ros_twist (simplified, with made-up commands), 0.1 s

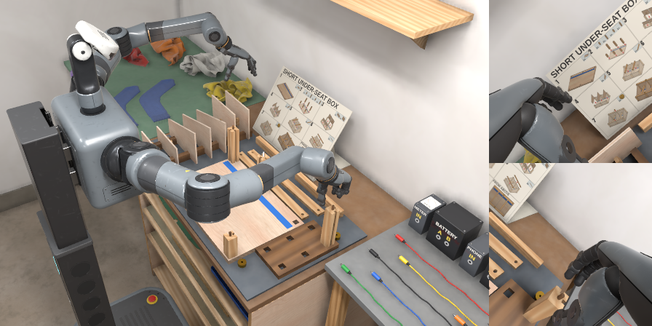R 578 -420 233, -1 1 -100, 99 16 -1, 46, tips 17 15 123, 26 78 125, 6 78 125, -13 40 67. L 694 268 289, 0 1 -100, -100 10 0, 96, tips 17 13 122, 29 -106 123, 6 -107 125, -18 -107 121. Base. Camera -204 -1165 1196, 42 66 -62, 84 -54 1

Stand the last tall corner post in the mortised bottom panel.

right_twist: {linear: {x: 0.038, y: -0.014, z: -0.067}, angular: {x: -0.04, y: -0.01, z: -0.40}}
right_gripper: {position: 0.046}
right_thumb: {thumb_x: 0.000, thumb_y: 0.000, thumb_z: 0.000}
right_index: {index_x: 0.000, index_y: 0.000, index_z: 0.000}
right_middle: {middle_x: 0.000, middle_y: 0.000, middle_z: 0.000}
right_ring: {ring_x: 0.000, ring_y: 0.000, ring_z: 0.000}
left_twist: {linear: {x: 0.000, y: 0.000, z: 0.000}, angular: {x: 0.00, y: 0.00, z: 0.00}}
left_gripper: {position: 0.096}
left_thumb: {thumb_x: 0.000, thumb_y: 0.000, thumb_z: 0.000}
left_index: {index_x: 0.000, index_y: 0.000, index_z: 0.000}
left_middle: {middle_x: 0.000, middle_y: 0.000, middle_z: 0.000}
left_ring: {ring_x: 0.000, ring_y: 0.000, ring_z: 0.000}
cmd_vel: {linear: {x: 0.000, y: 0.000}, angular: {z: 0.00}}
